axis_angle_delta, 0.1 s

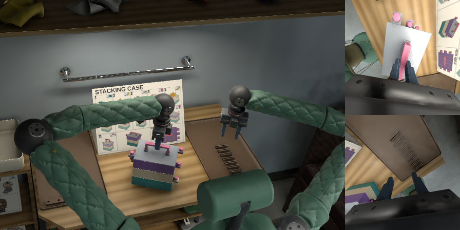R 611 -260 199, 0 0 -100, -43 -90 0, 49. L 606 64 200, 0 0 -100, 90 -44 0, 15. Camera -627 538 1455, 71 -30 -64, -30 -95 11

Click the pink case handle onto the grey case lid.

left position: 0.0 0.0 -0.2; gripper: 0.0
